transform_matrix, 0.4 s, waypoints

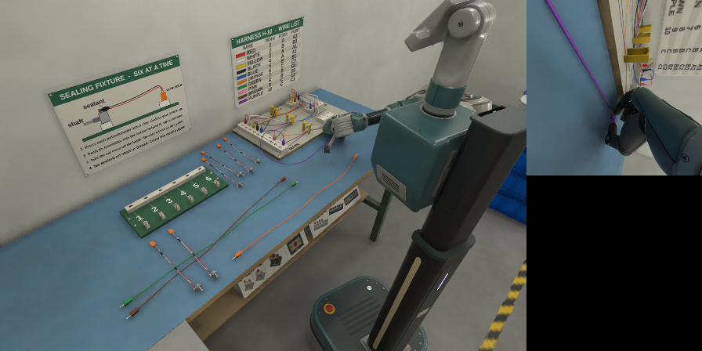R 558 -155 803, 17 -68 -71, 97 25 -1, 8, tips 17 30 107, 18 63 108, 7 43 74, -10 40 66, -21 39 60. Base. Camera -376 672 1608, 68 -34 -65, -45 -89 -1
matrix: -0.185 0.968 0.169 0.558 0.687 0.250 -0.682 -0.155 -0.702 -0.010 -0.712 0.803; gripper: 0.008; thumb: 0.017 0.030 0.107; index: 0.018 0.063 0.108; middle: 0.007 0.043 0.074; ring: -0.010 0.040 0.066; little: -0.021 0.039 0.060
base: 0.000 0.000 0.000

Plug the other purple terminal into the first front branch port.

matrix: -0.186 0.968 0.169 0.558 0.687 0.251 -0.682 -0.155 -0.702 -0.011 -0.712 0.800; thumb: 0.018 0.032 0.106; index: 0.018 0.062 0.108
